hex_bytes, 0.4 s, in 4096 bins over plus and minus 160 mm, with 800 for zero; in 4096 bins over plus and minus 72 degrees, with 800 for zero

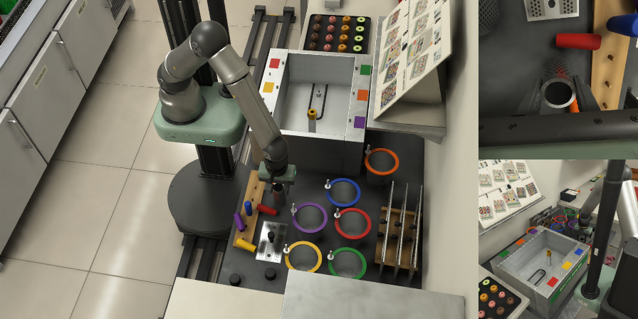R -26 1426 931, 0 100 0, -98 0 21, 41. Base. Camera 1501, -9 80 60, 99 11 0

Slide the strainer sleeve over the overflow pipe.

7F67FB3D6800800800B7A800800800
